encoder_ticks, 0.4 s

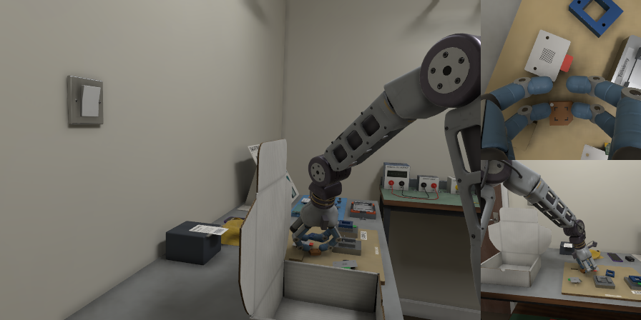R joints 48 12 114 -14 31 119, 665 -436 27, 17 -38 -91, -92 -40 -1, 13, tips 18 -16 128, 18 14 128, -18 20 130, -18 -20 131. Torso joints 156. Camera 556 549 360, 31 -95 -10, -95 -31 2
2594,2186,3341,1887,2403,3405,13,18,-16,128,18,14,128,-18,20,130,-18,-20,131,156

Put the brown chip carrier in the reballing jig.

2655,2175,3271,1963,2502,3369,14,18,-16,129,18,14,128,-18,13,128,-18,-13,128,156
